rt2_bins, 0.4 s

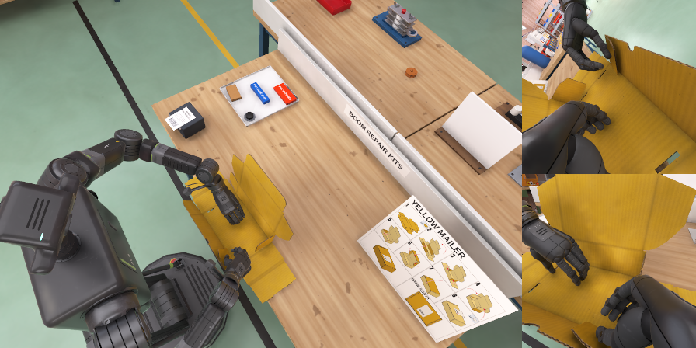R 323 -86 848, -5 59 -81, 100 10 0, 15, tips 15 31 125, 21 60 125, 4 61 125, -12 61 122, -28 63 109. L 402 74 817, 17 -3 -99, 5 100 -2, 78, tips 15 0 124, 21 -93 125, 4 -93 125, -12 -94 122, -28 -95 107. Base. Camera 243 -389 2060, 26 39 -89, 85 -53 1

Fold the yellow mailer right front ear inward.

0 128 128 128 128 128 128 214 127 130 127 128 128 128 128 128 128 128 128 128 128 128 128 128 128 128 128 128 128 82 128 128 129 128 127 128 128 128 128 128 128 128 128 128 128 128 128 128
